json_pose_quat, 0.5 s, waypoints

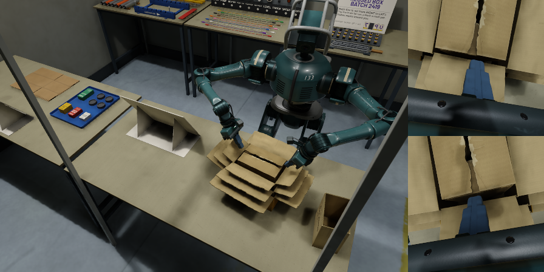R 487 -122 202, 5 52 -85, 99 -11 -1, 0. L 508 112 214, -6 -46 -89, -99 14 0, 0. Base. Camera 1374 221 1170, -62 -38 -69, -49 87 -4
{"right": {"position": [0.487, -0.122, 0.202], "rotation": [0.184, -0.718, -0.641, -0.201], "gripper": 0.000}, "left": {"position": [0.508, 0.112, 0.214], "rotation": [0.178, 0.637, -0.733, 0.158], "gripper": 0.000}, "base": [0.000, 0.000, 0.000]}

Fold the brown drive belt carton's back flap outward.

{"right": {"position": [0.483, -0.127, 0.169], "rotation": [0.182, -0.719, -0.640, -0.203]}, "left": {"position": [0.513, 0.120, 0.178], "rotation": [0.209, 0.632, -0.725, 0.175]}}
